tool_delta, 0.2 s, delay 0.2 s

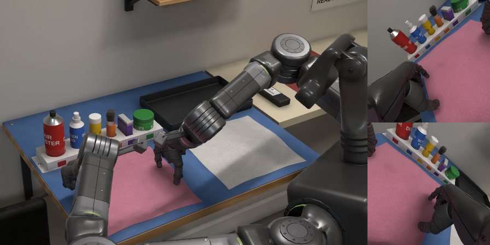R 9 866 1151, -1 100 -1, -56 0 83, 41, tips 15 8 124, 15 85 125, 6 44 74, -10 41 66, -21 39 60. L -166 865 1042, 2 100 1, 50 0 -87, 41, tips 15 -8 124, 15 -85 126, 6 -44 74, -10 -40 66, -22 -39 59. Base. Camera 880, 3 53 85, 100 -5 0

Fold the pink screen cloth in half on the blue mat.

R500498501500500500493t500505500i500495500m499500500r500500500l500499500 L500501501500500500493t500495500i500504499m500500499r500500499l500500500 B500500500
